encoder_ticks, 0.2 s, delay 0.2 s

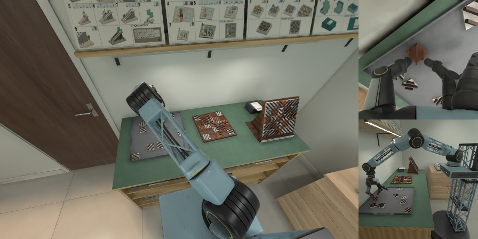R joints -30 68 -33 65 37 57 122, 890 205 63, 0 1 -100, -61 -79 -1, 30, tips 0 -28 176, 30 125 157, 0 25 178, -30 122 159. Torso joints 649. Base. Head -14 47. Camera 17 184 920, 66 -17 -73, -24 -97 0
1708,2821,1678,2786,2468,2693,3432,30,0,-28,176,30,125,157,0,25,178,-30,122,159,649,0,0,2048,1887,2583

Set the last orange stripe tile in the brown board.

1715,2840,1683,2773,2471,2687,3432,31,0,-29,176,30,125,157,0,26,178,-30,126,156,649,0,0,2048,1887,2583
